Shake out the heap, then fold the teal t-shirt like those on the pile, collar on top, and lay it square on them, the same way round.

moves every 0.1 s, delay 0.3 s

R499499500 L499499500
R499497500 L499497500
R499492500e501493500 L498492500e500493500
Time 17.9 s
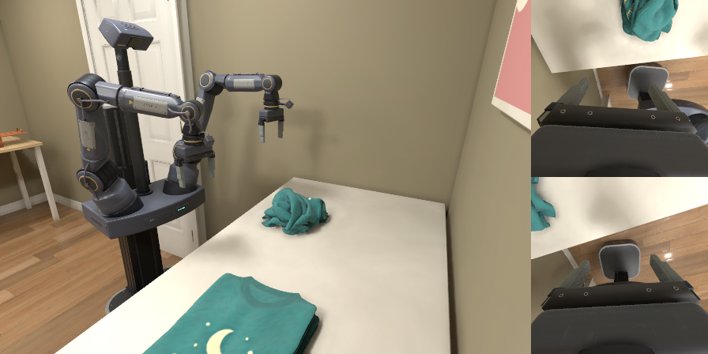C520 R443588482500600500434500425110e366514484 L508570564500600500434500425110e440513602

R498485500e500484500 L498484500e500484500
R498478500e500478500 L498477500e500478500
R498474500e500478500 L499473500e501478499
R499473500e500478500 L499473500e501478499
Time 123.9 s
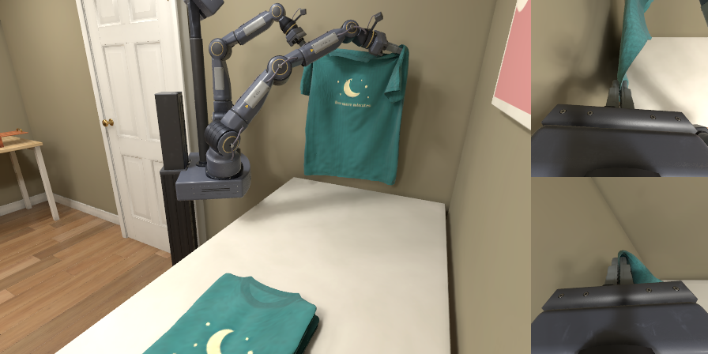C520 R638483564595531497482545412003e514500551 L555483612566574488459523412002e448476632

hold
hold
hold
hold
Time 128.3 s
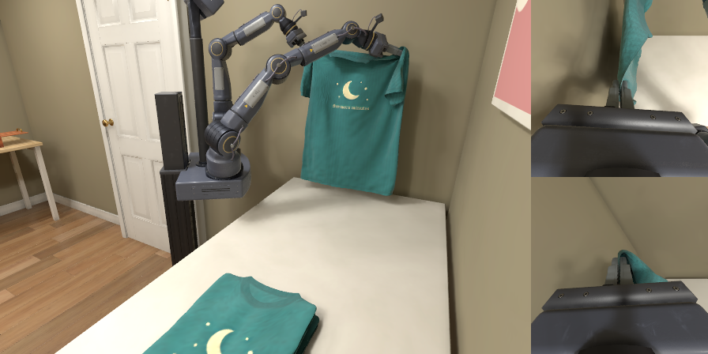C520 R638486563594533497482544412003e512499551 L554486610564576488458522412002e447476632

R489526483499500506500 L487526482500500505500
R489525481499501506500 L487525481500500505500
R488525481498501506500 L486525480500500505500
R487525480498501506500 L486525479499501505500e496500492
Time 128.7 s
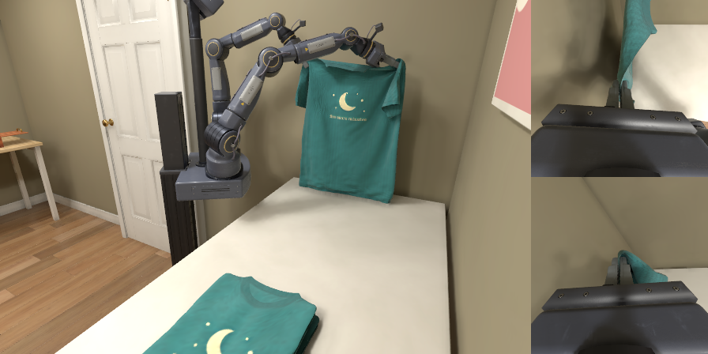C520 R633497557591542497478542412003e505492549 L549497604559580490458520412002e444476633

R486525479499501505500 L486526478499501505500
R486524478499501505500 L486525478500500505500
R486525476498501506500 L485525477500500505500
R486525475498501506500 L485525476500500505500
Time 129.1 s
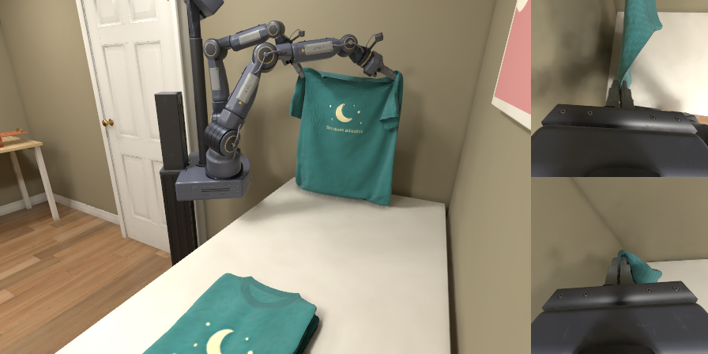C520 R628509548586550495473538412003e499487544 L544510595553584489456516412002e442476630

R485526475499501506500 L484525475500501505500
R484525475499501506500 L484524474500501505500
R484524473499501506500 L484525474499500505500
R483525471498501506500 L484525472499500505500
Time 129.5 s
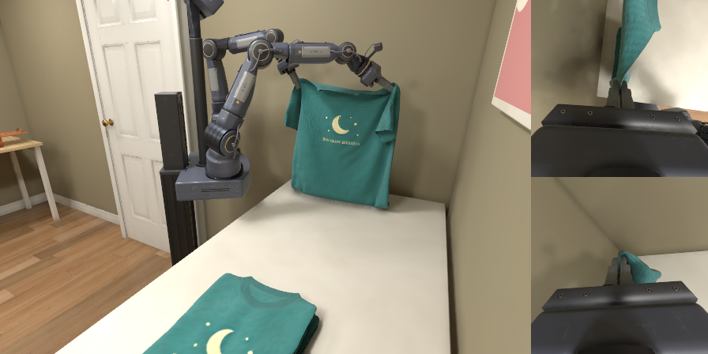C520 R623519539582556493469534411003e496485541 L539519586547588490455514412002e441476626

R483524471498501506500 L483524472499500505500
R483524470498501505500 L483524471500500505500e498503478
R482524470499501505500 L483524470500501504500e498504477
R481523468499501506500 L482523468499501504500e499505478
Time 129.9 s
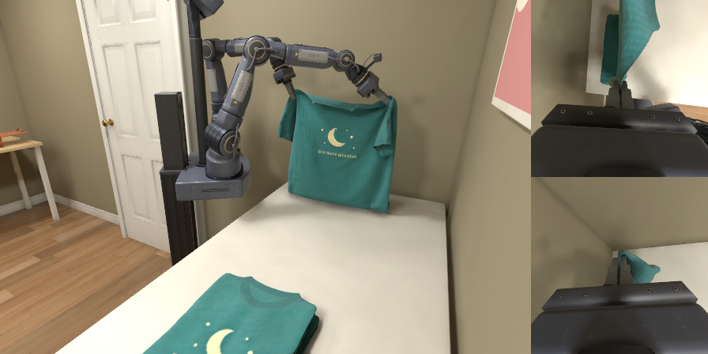C520 R615531526576564491465529411003e493483534 L531531573539591489453510412002e440477618

R482522470499501506500 L483522470499500505500
R488514481 L489514482
L495505494
hold
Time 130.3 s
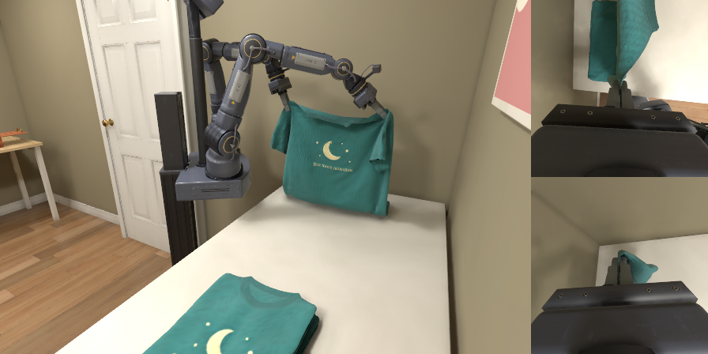C520 R609540514571569489462526411003e491482528 L525540561534593489452507412002e439478611

hold
hold
R499499500
hold
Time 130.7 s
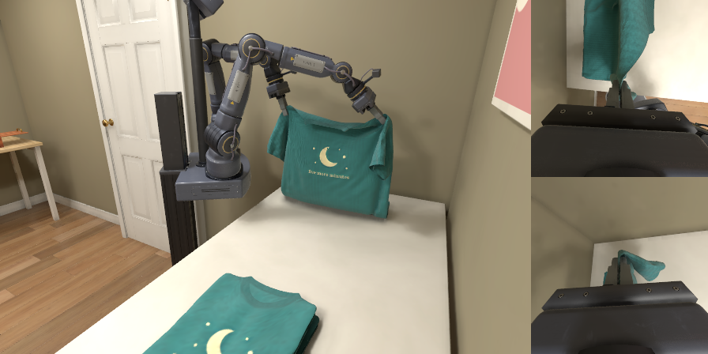C520 R607543511570570489461525411003e490482526 L523543558532594489452506412002e439479607

hold
hold
hold
hold
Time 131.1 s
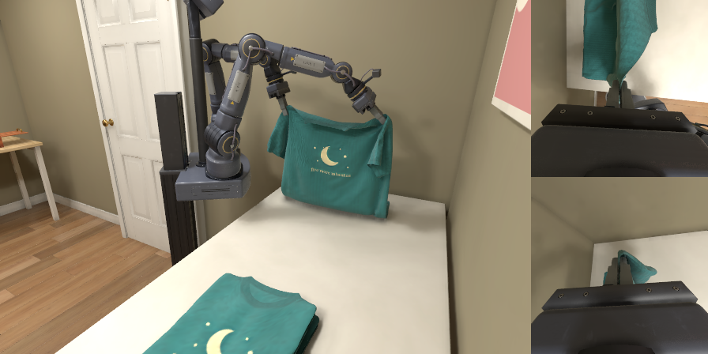C520 R607543510570570489461525411003e490482526 L524543558532594489452506412002e439479607

hold
hold
hold
hold
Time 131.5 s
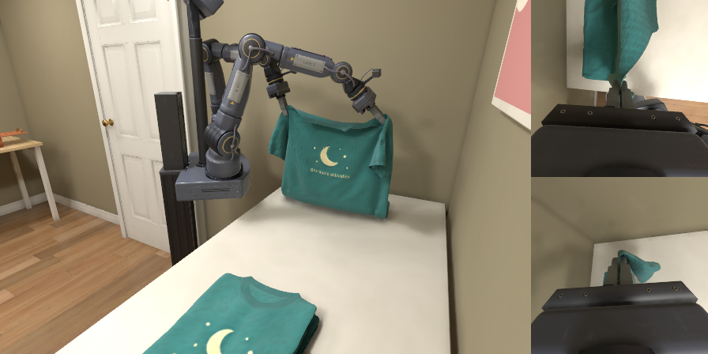C520 R607543510570570489461525411003e491482526 L524543558532594489452506412002e439479607

hold
hold
hold
hold
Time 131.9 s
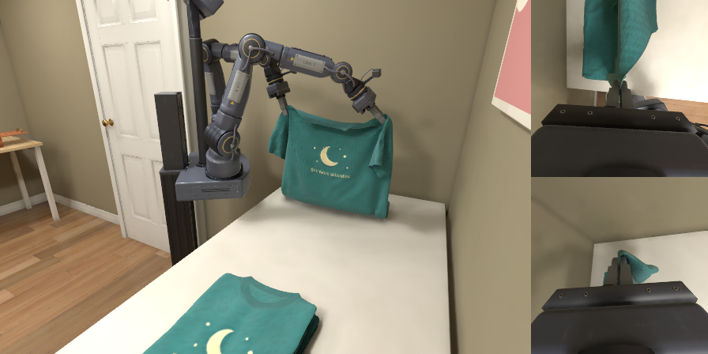C520 R607543510570570489461525411003e491482526 L524543558532594489452506412002e439479607

hold
hold
hold
hold
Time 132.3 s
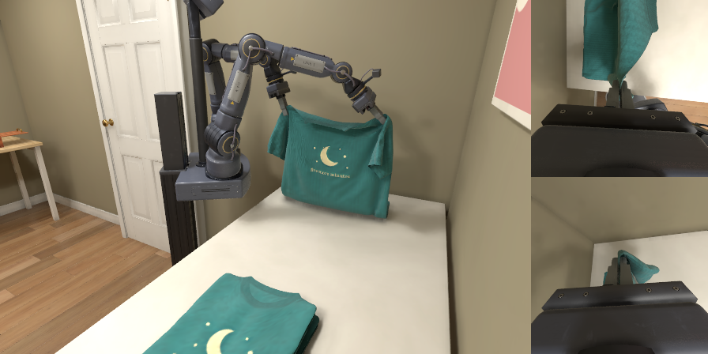C520 R607543510570570489461525411003e491482526 L524543558532594489452506412002e439479607

hold
hold
hold
hold
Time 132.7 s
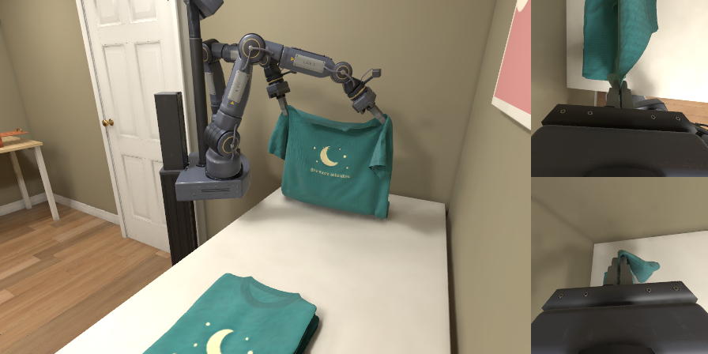C520 R607543510570570489461525411003e491482526 L524543558532594489452506412002e439479607

hold
hold
hold
hold
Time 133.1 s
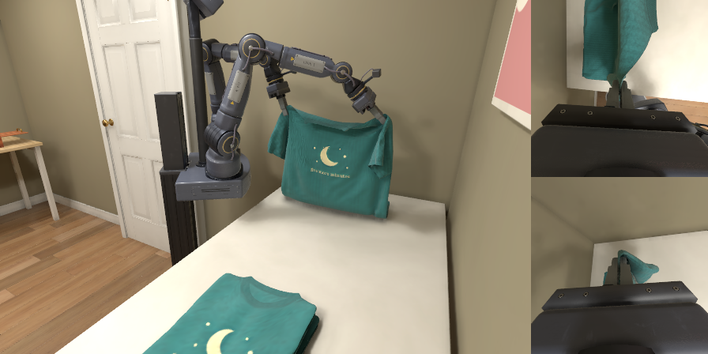C520 R607543510570570489461525411003e491482526 L524543558532594489452506412002e439479607

hold
hold
hold
hold
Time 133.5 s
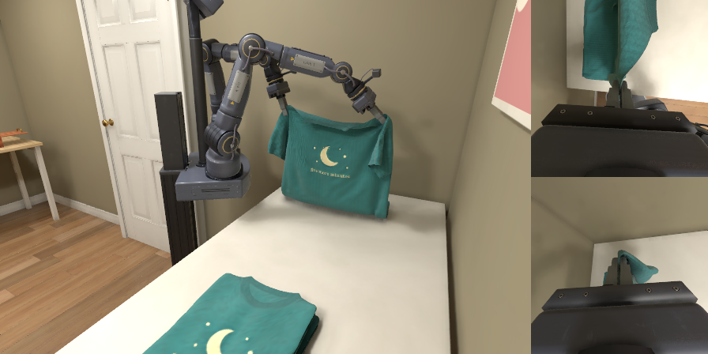C520 R607543510570570489461525411003e491482526 L524543558532594489452506412002e439479607

hold
hold
hold
hold
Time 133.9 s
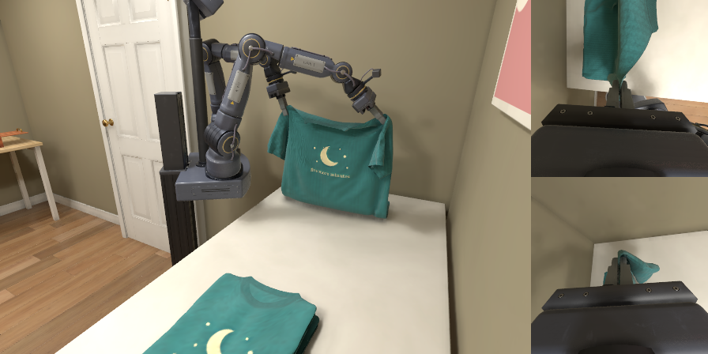C520 R607543510570570489461525411003e491482526 L524543558532594489452506412002e439479607

hold
hold
hold
hold
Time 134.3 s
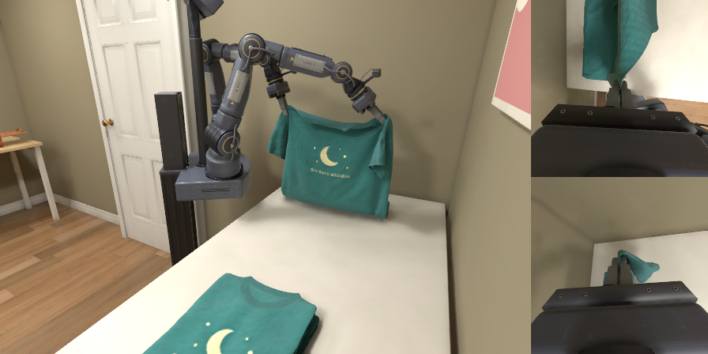C520 R607543510570570489461525411003e491482526 L524543558532594489452506412002e439479607

hold
hold
hold
hold
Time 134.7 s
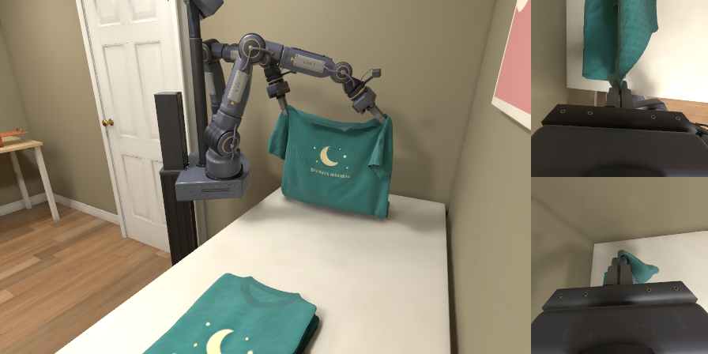C520 R607543510570570489461525411003e491482526 L524543558532594489452506412002e439479607

hold
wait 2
L499499501
R500499502 L500499502 B499499500
L501499503500501500500 B498498501
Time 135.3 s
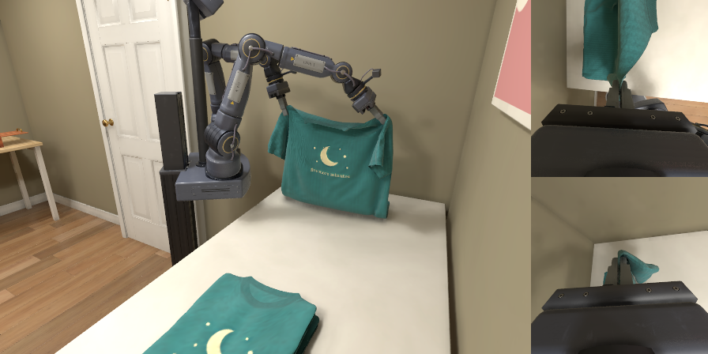C520 R607543510570570489461525411003e491482526 L524543558532594489452506412002e439479607

R501499503499501500500 L501499504 B497497501
R501498504 L501499504 B496496501
R502498505 L502499506 B495495501
R503499505 L503499506 B495494501
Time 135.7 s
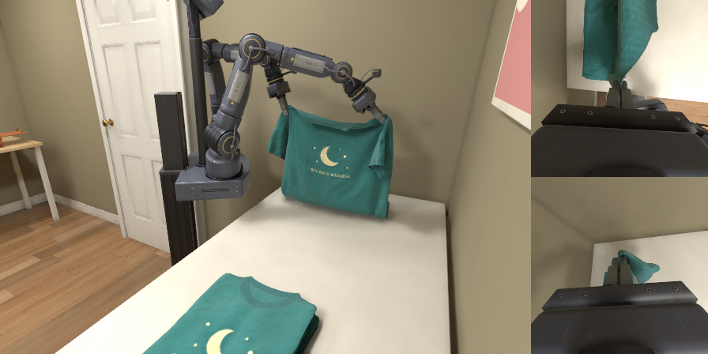C520 R607543511570570489461525411003e491482526 L524543558532594489452506413002e439479607

R503499506 L504499507 B494493502
R504499506 L505499507 B493493502
R505498507 L505499509 B492492502
R505498508500501500500 L505499509 B492491502
